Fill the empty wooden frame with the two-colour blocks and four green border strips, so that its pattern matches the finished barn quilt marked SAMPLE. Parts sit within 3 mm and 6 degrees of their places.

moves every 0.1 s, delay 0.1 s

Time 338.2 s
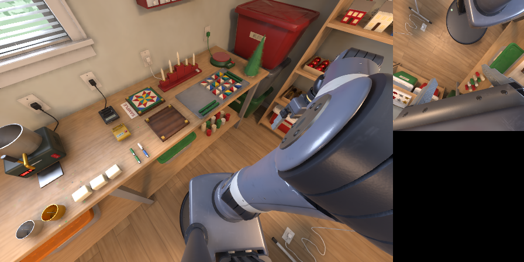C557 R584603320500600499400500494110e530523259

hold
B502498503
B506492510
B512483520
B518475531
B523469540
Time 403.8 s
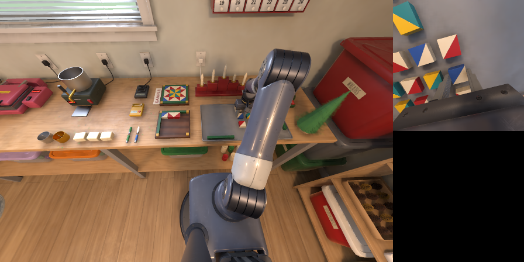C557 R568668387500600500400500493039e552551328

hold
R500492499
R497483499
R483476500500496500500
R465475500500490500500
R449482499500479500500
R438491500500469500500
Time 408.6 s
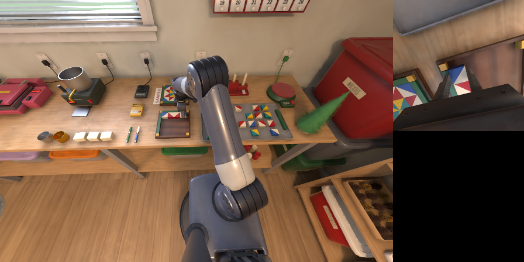C557 R475666387500600500505500400043e505555327

hold
hold
hold
R503492499
R508485500
R524482503
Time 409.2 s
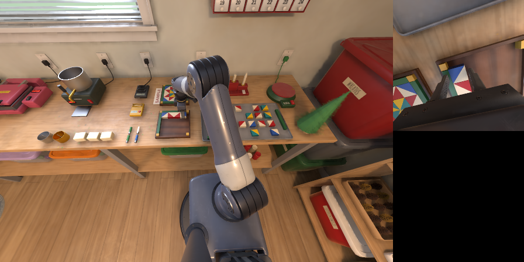C557 R476664387500600500505500400048e506553326

R541483506
R554489508500499500500
R562495509
R566498510500498500500
R566498510
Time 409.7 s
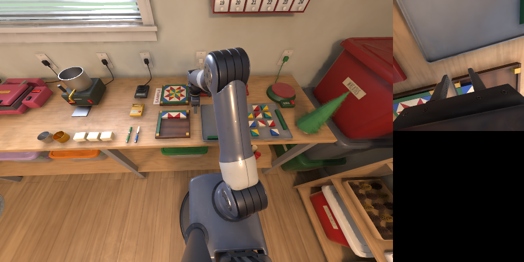C557 R502658392499600500506500400048e521549327

R567499509500498499500
R566499509
R566499510500499499500
R567500510501498500500
R565501509
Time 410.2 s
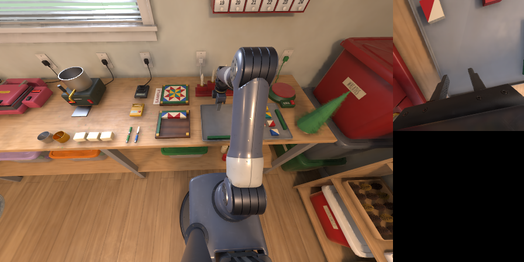C557 R538658398499600499510500400048e539550330

R561502509500499499500
R551505508500499499500
R540508506
R524509503
R512508501
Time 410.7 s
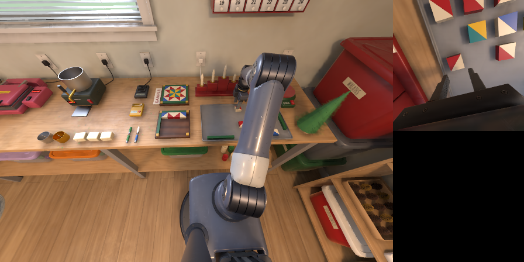C557 R565661403499600500512500401048e551557334

R505505500
R501503499
R500501499
hold
hold
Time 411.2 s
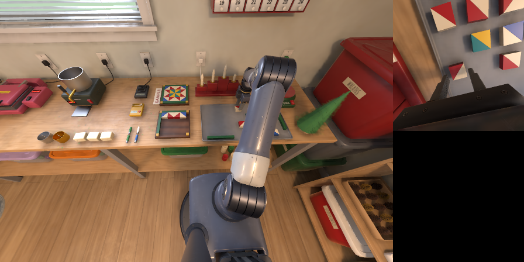C557 R567664404500600500512500401048e551558335

hold
hold
R499499499
R498499499
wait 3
R501504499
R501508499
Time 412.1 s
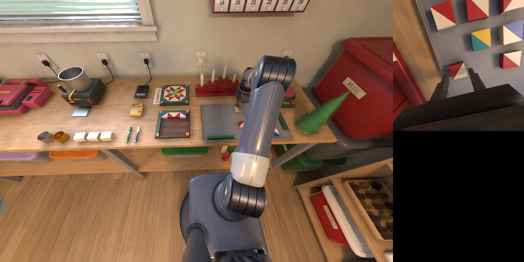C557 R567664404500600500512500401048e551558335

R500509499
R500506500
R500504500
R500502499
hold
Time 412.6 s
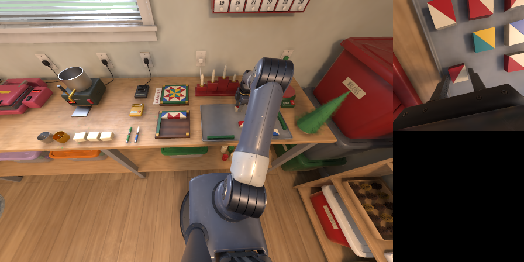C557 R567668404499600500512500401048e552560336

hold
R500499499500501500488
hold
hold
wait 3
R500493499
